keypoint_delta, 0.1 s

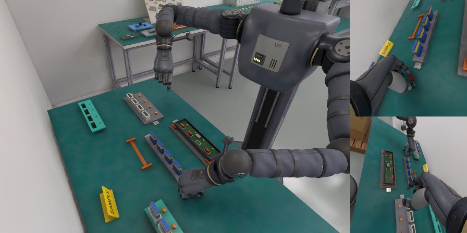R -22 475 770, 0 100 0, 3 0 -100, 16, tips 15 25 124, 15 69 126, 6 43 74, -10 40 66, -22 40 59. L 59 629 373, 0 100 0, 98 0 -20, 16, tips 15 -25 125, 15 -69 125, 6 -43 74, -10 -40 66, -22 -39 60. Base. Camera 646, 1 64 77, 100 -1 0

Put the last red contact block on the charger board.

R500500500500500505500500496t500500500i499499500m500500500r500500500l500500500 L500500500494500501506500499t500493500i500505500m500500499l500500500 B500500500
